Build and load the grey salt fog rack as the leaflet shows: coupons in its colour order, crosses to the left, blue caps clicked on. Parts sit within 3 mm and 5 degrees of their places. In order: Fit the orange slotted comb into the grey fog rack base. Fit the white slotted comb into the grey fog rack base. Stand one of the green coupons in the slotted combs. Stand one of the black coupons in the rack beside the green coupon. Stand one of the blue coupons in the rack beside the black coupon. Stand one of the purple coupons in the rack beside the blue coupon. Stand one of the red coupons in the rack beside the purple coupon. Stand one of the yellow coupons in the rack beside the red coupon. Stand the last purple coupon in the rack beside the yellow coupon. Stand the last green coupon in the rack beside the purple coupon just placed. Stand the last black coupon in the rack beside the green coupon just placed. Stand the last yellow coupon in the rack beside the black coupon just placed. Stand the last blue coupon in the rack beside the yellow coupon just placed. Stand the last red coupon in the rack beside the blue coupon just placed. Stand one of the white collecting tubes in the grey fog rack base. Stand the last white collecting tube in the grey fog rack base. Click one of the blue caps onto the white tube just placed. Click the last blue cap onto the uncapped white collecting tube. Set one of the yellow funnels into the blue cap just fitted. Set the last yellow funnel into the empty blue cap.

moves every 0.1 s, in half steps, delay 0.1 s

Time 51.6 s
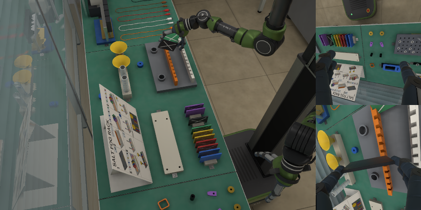C556 R516780545457590502590543504101t500443645i512553647m488569647e621723485 L588733335482596522505523403126t500575645i512426647m488426647e650723388

R520508660470484447500
R514524644475488451500
R508542615484492459500
R506552574493496471500
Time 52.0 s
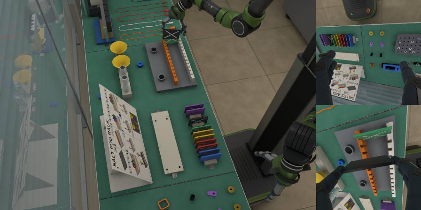C556 R520784571486598484599516507101t500443645i512553647m488569647e599720510 L588732336482596522505523403126t500575645i512426647m488426647e650723388

R504548534498498485500
R504534509
hold
hold
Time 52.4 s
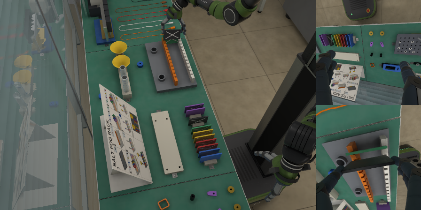C556 R521792578495598481600506508101t500443645i512553647m488569647e590714523 L588732336482596522505523403126t500575645i512426647m488426647e650723388

hold
hold
hold
hold
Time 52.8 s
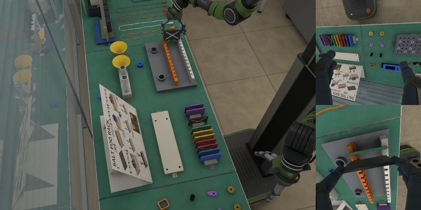C556 R520792578495598481600506508101t500443645i512553647m488569647e590714523 L588732336482596522505523403126t500575645i512426647m488426647e650723388

hold
R503496497
hold
hold
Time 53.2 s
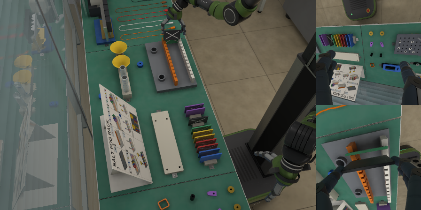C556 R520792578495598481599506508101t500443645i512553647m488569647e590714523 L588732336482596522505523403126t500575645i512426647m488426647e650723388

hold
R501502496499500498500
R499508496495500495500
R501510494
R503512495
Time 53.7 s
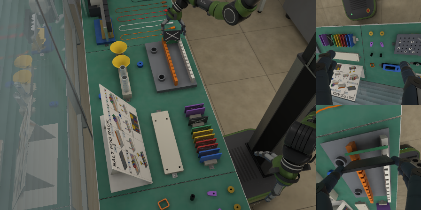C556 R520793577497598480600505508101t500443645i512553647m488569647e589714524 L588732336482596522505523403126t500575645i512426647m488426647e650723388

R507510496
R509508496
R509510496
R506512493
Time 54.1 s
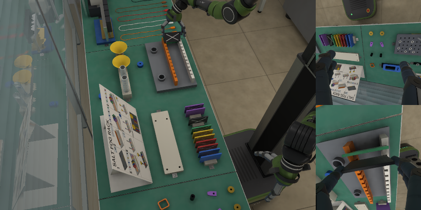C556 R521795577498598479600504508101t500443645i512553647m488569647e589713524 L588732336482596522505523403126t500575645i512426647m488426647e650723388

R500518492501498496500
R497520489502496490500
R495520488503494488500
R497520489503496488500
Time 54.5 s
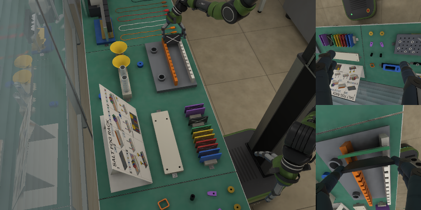C556 R521799576500598480600502509101t500443645i512553647m488569647e588713525 L588732336482596522505523403126t500575645i512426647m488426647e650723388

R500514494502498492500
R501508494
hold
hold
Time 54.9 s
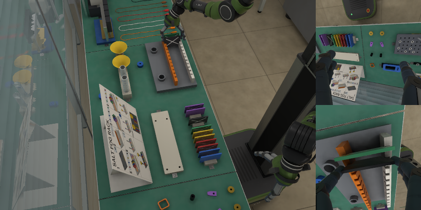C556 R520802574506598481599496511101t500443645i512553647m488569647e585711526 L588732336482596522505523403126t500575645i512426647m488426647e650723388

hold
hold
Rt500487499i500510500
Ri500511499
Rt500486498i500514498
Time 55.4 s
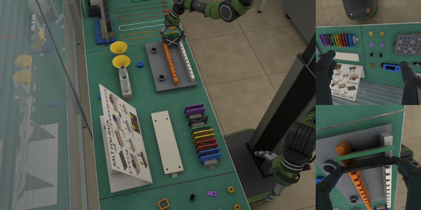C556 R520802574506598481599496511103t500441645i512554648m488569647e585711526 L588732336482596522505523403126t500575645i512426647m488426647e650723388

Rt500492499i500511498
Rt500500501i500504500
Rt500504501i500500501
Rt500505501i500498500
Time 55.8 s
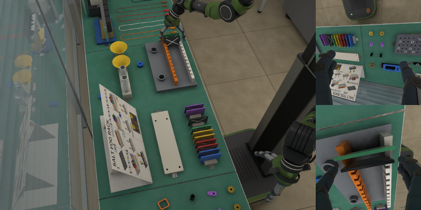C556 R520802574506598481599496511124t500428644i512568646m488569647e585711526 L588732336482596522505523403126t500575645i512426647m488426647e650723388

Ri500498500
hold
hold
R500478506t500499500i500501500m500498500
R500456510500498500500
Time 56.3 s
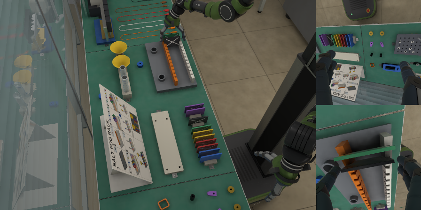C556 R520802574506598481599496511118t500432645i512566647m488569647e585711526 L588732336482596522505523403126t500575645i512426647m488426647e650723388

R495430497496488501500
R493418469493476502500
R489428421491458504500
R489450380493444504500
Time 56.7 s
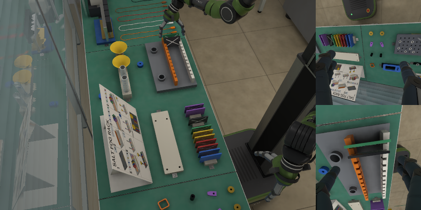C556 R519790572507598479598497519118t500431645i512567647m488567647e586712524 L588732336482596522505523403126t500575645i512426647m488426647e650723388

R490474349493432504500
R491490339494428507500
R492498335496426509500
R492502335496426509500
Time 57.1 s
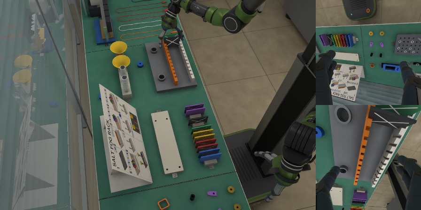C556 R517786548512597480583501556118t500431645i512567647m488567647e589717514 L588732335482596522505523403126t500575645i512426647m488426647e650723388

R494504336495424511500
R498504337495424511500
R504506336495424511500
R508506337495426511500
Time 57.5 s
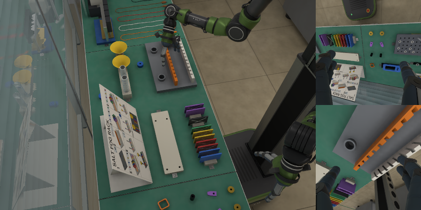C556 R516787520514598485550506586118t500431645i512567647m488567647e591720504 L588732335482596522505523403126t500575645i512426647m488426647e650723388

R514506337493426513500
R522506337493424513500
R528504338493424513500
R536506340493422513500
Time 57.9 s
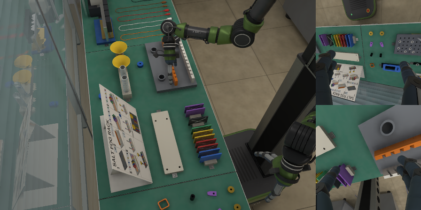C556 R518788492513598489507511599118t500431645i512567647m488567647e594721496 L588732335482596522505523403126t500575645i512426647m488426647e650723388

R541506343492422515500
R548506343492422515500
R555506345490422514500
R561504348490424514500
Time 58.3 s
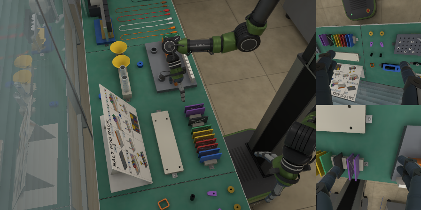C556 R525789465510599491461512591118t500431645i512567647m488567647e597722490 L588732335482596522505523403126t500575645i512426647m488426647e650723388

R566504352490422514500
R571506355490422514500
R573506357490422514500
R576506360490422514500
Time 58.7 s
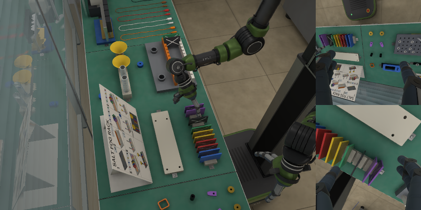C556 R536790439505599490423510563118t500431645i512567647m488567647e599722485 L588732335482596522505523403126t500575645i512426647m488426647e650723388

R577508358490422516500
R579512359490422516500
R576524360488426516500
R574538368488430516500
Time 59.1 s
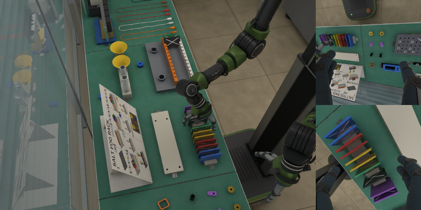C556 R548791415501599487402504522118t500431645i512567647m488567647e598721479 L588733335482596522505523403126t500575645i512426647m488426647e650723388

R560558393490446514500
R544570424493462513500
R524570461497480503500
R510560484499492496500
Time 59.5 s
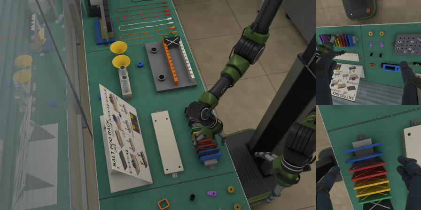C556 R558802397498598482400496491118t500431645i512567647m488567647e595719469 L588733335482596522505523403126t500575645i512426647m488426647e650723388

R503548497500498490500
R500536500500500490500
R501522502
hold
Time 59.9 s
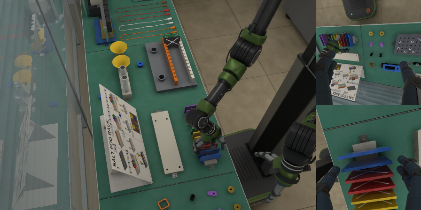C556 R558810396503598483401501489118t500431645i512567647m488567647e590716462 L588733335482596522505523403126t500575645i512426647m488426647e650723388

hold
hold
hold
hold
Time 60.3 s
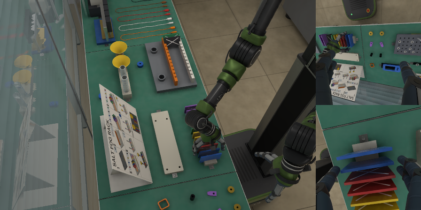C556 R558811396504598483401502489118t500431645i512567647m488567647e589715461 L588733335482596522505523403126t500575645i512426647m488426647e650723388

hold
hold
R499500504
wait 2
R501498502
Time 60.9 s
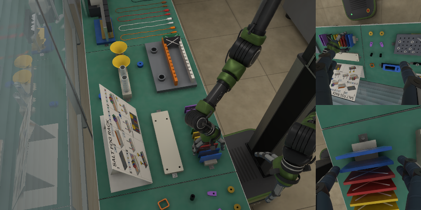C556 R558811396504598483401502489118t500431645i512567647m488567647e589715461 L588733335482596522505523403126t500575645i512426647m488426647e650723388

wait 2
Rt500511500i500492500m500502500
Ri500483503
Rt500509500i500483502
Rt500504500i500485500
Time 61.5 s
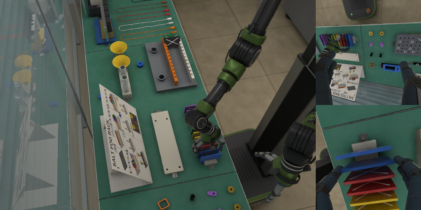C556 R558811396504598483401502489104t500441645i512556648m488569647e589715461 L588733335482596522505523403126t500575645i512426647m488426647e650723388

Rt500503501i500487500
Rt500506501i500484499
Rt500510502i500480500
Rt500513502i500477499
Rt500517502i500477499
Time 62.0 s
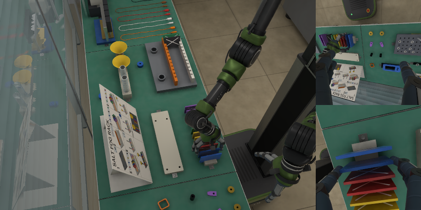C556 R558811396504598483401502489103t500440645i512551648m488569647e589715461 L588733335482596522505523403126t500575645i512426647m488426647e650723388

Rt500520501
hold
hold
hold
R501486502499500504500
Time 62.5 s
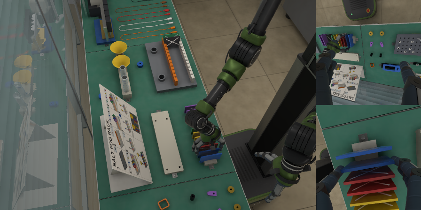C556 R558811396504598483401502489101t500442645i512553648m488569647e589715461 L588733335482596522505523403126t500575645i512426647m488426647e650723388

R502472500498500508500
R504448501497500514500
R505428503496502517500
R501408513491508512500
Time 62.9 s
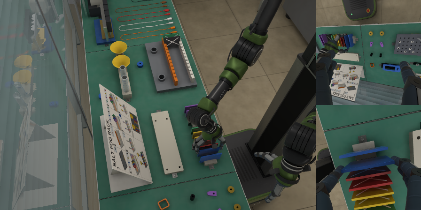C556 R558805396498598482401497489101t500442645i512553648m488569647e592717464 L588733335482596522505523403126t500575645i512426647m488426647e650723388

R492400525489516501500
R470410561488534489500
R451428595491552479500
R436452622496566476500
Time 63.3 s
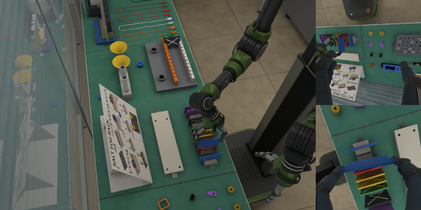C556 R555789402496597477400496503101t500442645i512553648m488569647e600721475 L588733335482596522505523403126t500575645i512426647m488426647e650723388

R429468635500572477500
R429480637503574480500
R429488637504576483500
R429492637504576483500
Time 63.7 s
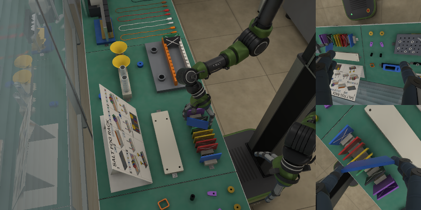C556 R543784424499597477411509544101t500442645i512553648m488569647e604723484 L588732335482596522505523403126t500575645i512426647m488426647e650723388

R431494637504576484500
R433494638504576484500
R438496641504576484500
R443496646504576484500
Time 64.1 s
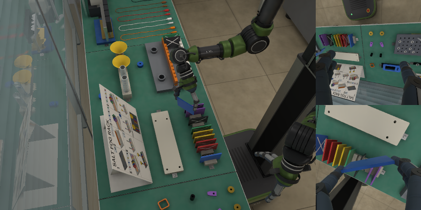C556 R531783448499598479440516579101t500442645i512553648m488569647e606723488 L588733335482596522505523403126t500575645i512426647m488426647e650723388

R448494650504578484500
R456494652504578484500
R464494654502576484500
R470494653501576486500
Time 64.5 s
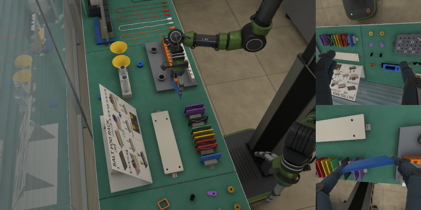C556 R522782474500598481483519597101t500442645i512553648m488569647e605723491 L588732335482596522505523403126t500575645i512426647m488426647e650723388

R476494655501576486500
R483494657501576486500
R489494658501576486500
R497494660500576485500
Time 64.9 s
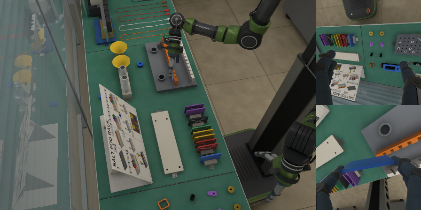C556 R518781500500598480529519594101t500442645i512553648m488569647e603723495 L588732335482596522505523403126t500575645i512426647m488426647e650723388

R503494660500576485500
R510494659500576485500
R514494658500576485500
R516494659499576487500
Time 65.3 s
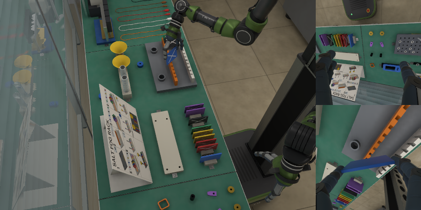C556 R518780527499598479569516571101t500442645i512553648m488569647e600722500 L588732335482596522505523403126t500575645i512426647m488426647e650723388

R516498659500574490500
R516508659500574490500
R515520652500570490500
R513540631502560490500
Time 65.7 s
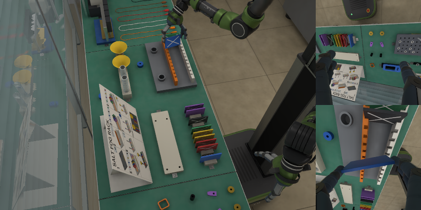C556 R521780555496598478593511534101t500442645i512553648m488569647e597720508 L588732335482596522505523403126t500575645i512426647m488426647e650723388

R510556601506546493500
R508560560505530495500
R505550528
R504532507
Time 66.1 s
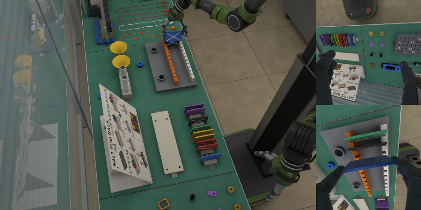C556 R522789571495598480599507509101t500442645i512553648m488569647e594717516 L588732336482596522505523403126t500575645i512426647m488426647e650723388

hold
hold
R502498499502500500500
R502498500
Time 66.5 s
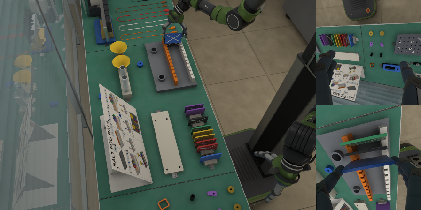C556 R522792571495598481599506508101t500442645i512553648m488569647e594717517 L588732335482596522505523403126t500575645i512426647m488426647e650723388

hold
R500500498500500500500
R499504496496502499500
R500508494
R501510494
